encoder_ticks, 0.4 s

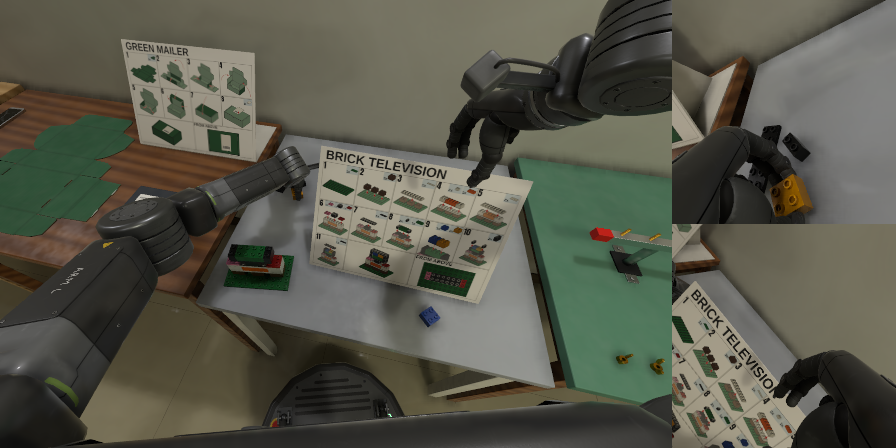R joints 139 63 -113 134 -97 77 -109, 380 -222 361, 0 0 -100, 100 1 0, 46, tips 15 16 125, 24 77 125, 6 77 126, -10 40 66, -22 39 60. L joints 68 9 -85 51 34 -59 70, 651 72 26, 0 1 -100, -98 -21 0, 26, tips 15 -26 124, 24 -66 125, 7 -67 125, -10 -40 60, -21 -40 54. Torso joints 293. Base. Camera 87 -7 634, 58 -4 -81, -7 -100 0
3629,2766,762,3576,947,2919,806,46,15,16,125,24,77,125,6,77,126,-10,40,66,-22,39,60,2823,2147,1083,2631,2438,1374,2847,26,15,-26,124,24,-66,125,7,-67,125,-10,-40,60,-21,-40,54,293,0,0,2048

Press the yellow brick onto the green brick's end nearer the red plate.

3629,2768,762,3576,947,2919,805,46,15,16,125,24,77,125,7,78,125,-10,40,66,-21,39,60,2939,2171,1105,2708,2512,1231,2811,11,18,-56,113,22,-50,119,5,-52,119,-10,-41,57,-21,-41,52,293,0,0,2048
